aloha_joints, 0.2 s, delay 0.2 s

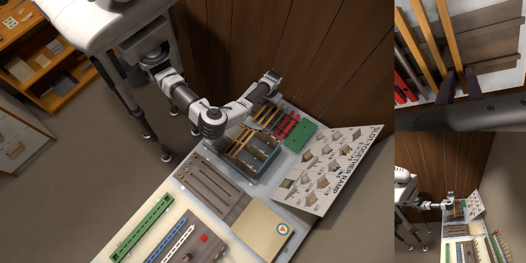R joints 11 100 -107 110 -87 65 2, 584 335 20, 0 11 -99, -99 -10 -1, 20. Torso joints 646. Base. Camera 871 -258 1106, -35 20 -91, 67 74 -9
[0.184, 1.743, -1.859, 1.927, -1.516, 1.135, 0.037, 0.18, 0.646, 0.000, 0.000, 0.000]

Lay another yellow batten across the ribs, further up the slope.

[0.172, 1.725, -1.882, 1.915, -1.536, 1.123, 0.039, 0.18, 0.646, 0.000, 0.000, 0.000]
